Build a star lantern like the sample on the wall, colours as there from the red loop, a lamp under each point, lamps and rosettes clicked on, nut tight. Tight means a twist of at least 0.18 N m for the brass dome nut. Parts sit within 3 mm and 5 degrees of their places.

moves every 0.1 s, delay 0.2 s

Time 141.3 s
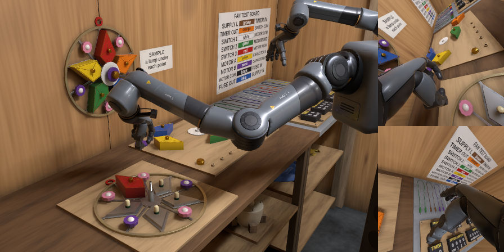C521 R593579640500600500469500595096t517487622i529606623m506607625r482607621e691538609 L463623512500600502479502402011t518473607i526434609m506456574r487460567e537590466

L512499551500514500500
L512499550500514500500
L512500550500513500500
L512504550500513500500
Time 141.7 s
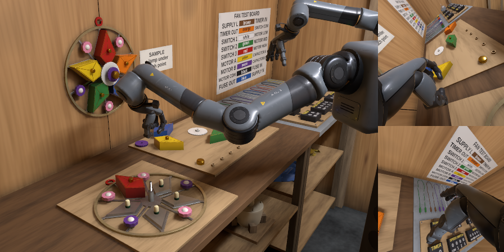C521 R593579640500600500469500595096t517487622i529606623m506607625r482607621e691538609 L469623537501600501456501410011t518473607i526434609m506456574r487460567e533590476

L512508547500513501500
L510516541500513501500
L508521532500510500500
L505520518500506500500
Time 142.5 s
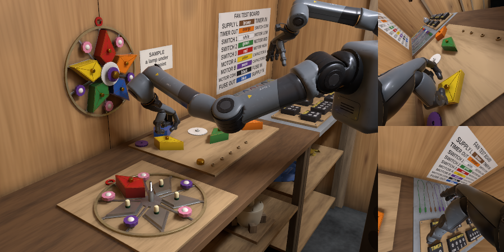C521 R593579640500600500469500595096t517487622i529606623m506607625r482607621e691538609 L477633564501600499433500426011t518473607i526434609m506456574r487460567e528590497

hold
hold
L500500499
hold
hold
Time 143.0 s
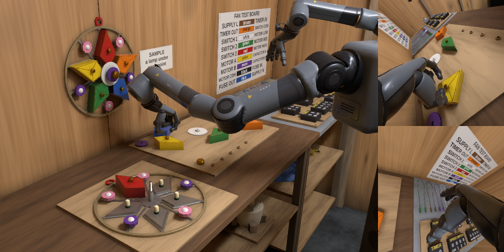C521 R593579640500600500469500595096t517487622i529606623m506607625r482607621e691538609 L477633564500600499433500426011t518473607i526434609m506456574r487460567e528591497

hold
L500505500
L500511500
L500513500
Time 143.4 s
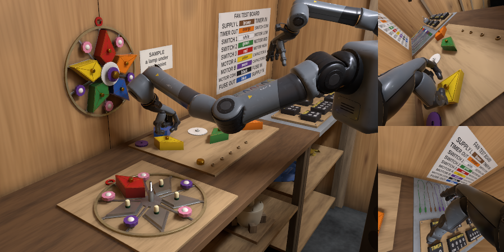C521 R593579640500600500469500595096t517487622i529606623m506607625r482607621e691538609 L477633564500600499433500426011t518473607i526434609m506456574r487460567e528591497

L500512500t500497500i500503500
L500508500t500495500i500505500
Li500505500
Li500505500
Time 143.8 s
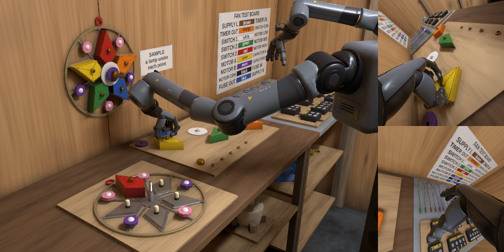C521 R593579640500600500469500595096t517487622i529606623m506607625r482607621e691538609 L477638564500600499433500426011t518473607i526435609m506456574r487460567e529592498

Li500505500
Lt500499500i500505500
Lt500502500i500501499
Lt500499499i500502498r500500499
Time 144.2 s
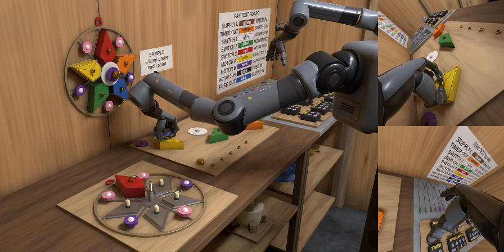C521 R594579640500600500469500595096t517487622i529606623m506607625r482607621e691538609 L477639564500600499433500426003t518469608i525442610m506456574r487460567e529592498

Lt501496498i500504497m500500497r500500497
Lt501495497i500505497
Lm500500497r500500497
Lt500494498i499506498m500500497r500500497
Lm500500497r500500497
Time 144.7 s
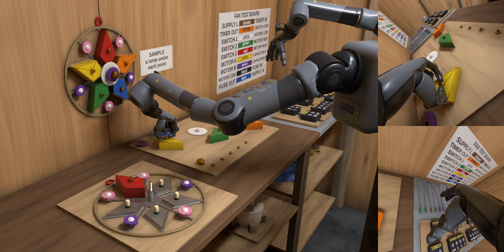C521 R593579640500600500469500595096t517487622i529606623m506607625r482607621e691538609 L477639564500600499433500426002t518468607i525443608m506456572r487460564e529592498

L500498500m500500497r500500497
L500488500m500500497r500500497
L500477499500499500500
L500471496500495500500m500500497r500499498
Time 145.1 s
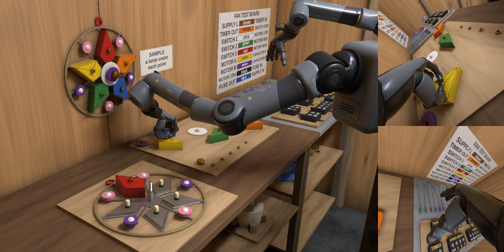C521 R594579640500600500469500595096t517487622i529606623m506607625r482607621e691538609 L477639564500600499433500426001t517468607i525444609m506456569r487460561e529592498

L499472493500490500500
L498477490500485500500
L498483488500482499500t502495498m500499498r500499499e505500475
L498488487500481499500
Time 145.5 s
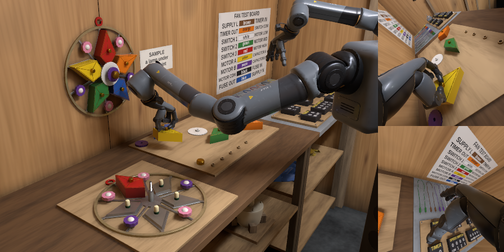C521 R594579640500600500469500595096t517487622i529606623m506607625r482607621e691538609 L477630563500600499437499423001t516468607i525444609m506456566r487459558e528590494

L498489486500481500500
L498491484501481500500
L498493483501481500500
L498495482500481499500
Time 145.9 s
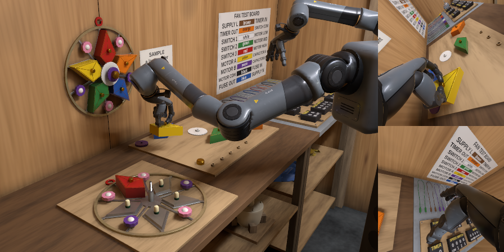C521 R593579640500600500469500595096t517487622i529606623m506607625r482607621e691538609 L476622557501600499463500407002t517468607i525444609m506455563r487458557e531591483

L497496482500481500500
L497497482500481500500
L497498482500481500500
L498499482500481500500
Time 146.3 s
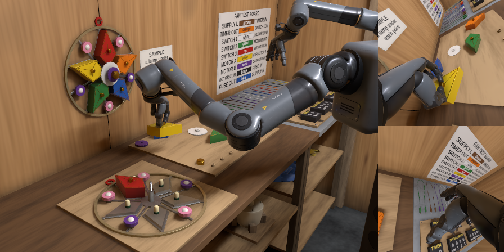C521 R593579640500600500469500595096t517487622i529606623m506607625r482607621e691538609 L474619550501600500491500400002t517468607i525444609m506455563r487458557e536594474

L498499482500481500500
L497499482500482500500
L497500483500482500500
L498501483500481500500
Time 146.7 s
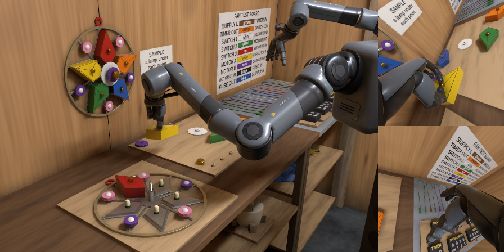C521 R593579640500600500469500595096t517487622i529606623m506607625r482607621e691538609 L473619543501600501517501401002t517468607i525444609m506455563r487458557e542598466

L498500482500481500500
L497500482500481500500
L497500482500481500500
L498500482500481500500
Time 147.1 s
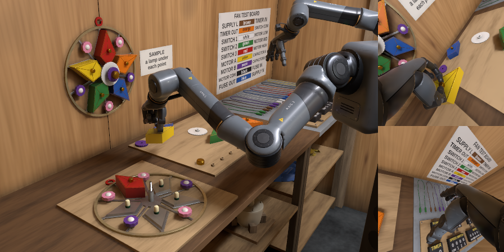C521 R593579640500600500469500595096t517487622i529606623m506607625r482607621e691538609 L471619536501600501544501410002t517468607i525444609m506455563r487458557e547600461

L498500482500481500500
L498500482500481501500
L498500483500481500500
L498500483500481500500
